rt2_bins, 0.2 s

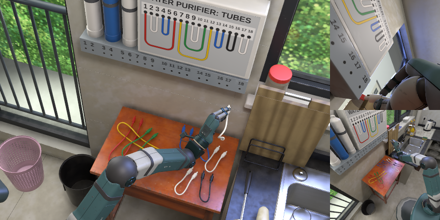R 719 -312 387, 90 -42 -6, 4 -6 100, 0, tips 15 39 124, 15 62 125, 7 45 63. Base. Camera -333 -455 1649, 59 22 -78, 40 -91 4

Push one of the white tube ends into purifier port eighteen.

0 140 123 144 115 123 121 255 128 128 128 128 128 128 128 128 128 128 128 128
